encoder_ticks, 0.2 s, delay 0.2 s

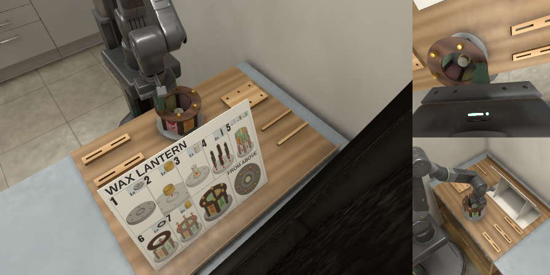R joints 9 24 101 0 55 1, 440 -127 158, 1 0 -100, -18 -98 0, 0. Torso joints 463. Base. Camera 944 -339 760, -44 35 -83, 61 79 1
2153,2317,3197,2049,2675,2060,0,463,0,0,2048

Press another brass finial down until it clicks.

2152,2324,3203,2050,2665,2061,0,462,0,0,2048
